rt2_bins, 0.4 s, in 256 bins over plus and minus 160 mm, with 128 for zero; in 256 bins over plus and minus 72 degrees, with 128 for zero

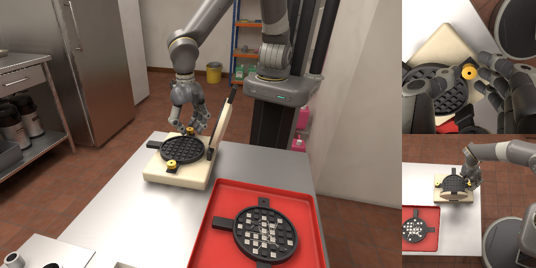R 530 -107 86, -5 2 -100, -94 34 5, 30, tips 0 -26 175, 30 22 177, 0 27 178, -30 22 177. Base. Camera 1097 369 497, -69 -51 -51, -60 80 0

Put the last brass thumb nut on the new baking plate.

0 128 128 132 128 128 162 194 128 124 129 128 129 128 128 126 128 128 129 128 128 128 128
